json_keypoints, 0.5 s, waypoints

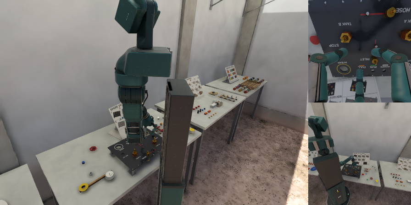R 21 -407 147, 0 -1 -100, 97 23 -1, 65, tips 0 -41 153, 35 20 152, -35 20 152. Base. Camera -4 644 899, -2 -91 -42, -100 0 4
{"arm": {"points": [21.8, -405.4, 266.9, -20.2, -416.2, 147.2, 62.7, -397.0, 146.6], "thumb": [0.0, -41.2, 152.6], "index": [35.1, 20.3, 152.2], "middle": [-35.4, 20.4, 152.2]}, "base": [0.0, 0.0, 0.000]}

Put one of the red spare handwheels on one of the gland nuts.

{"arm": {"points": [168.1, -399.4, 251.4, 138.1, -429.9, 131.4, 197.8, -368.7, 131.4], "thumb": [0.0, -40.9, 152.6], "index": [35.6, 20.2, 152.1], "middle": [-35.9, 20.4, 152.1]}, "base": [0.1, 0.0, 0.000]}
